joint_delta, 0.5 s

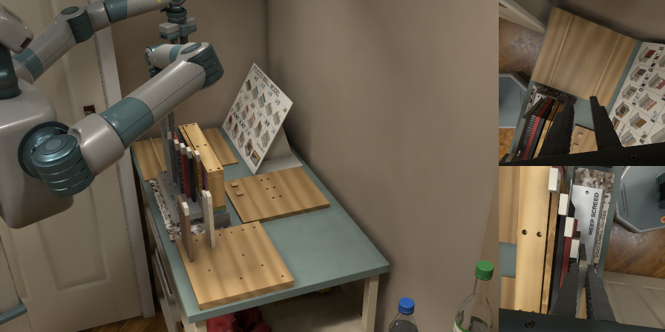R joints 104 -6 -106 82 -74 75 14, 557 161 260, 0 0 -100, -94 35 0, 11. L joints 102 36 -92 59 -85 100 -58, 753 366 373, 0 0 -100, 99 16 0, 26. Torso joints 836. Base. Camera -294 -1380 1146, 52 69 -51, 78 -62 -4

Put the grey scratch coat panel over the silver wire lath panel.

R492501495501492492500489 B500500500
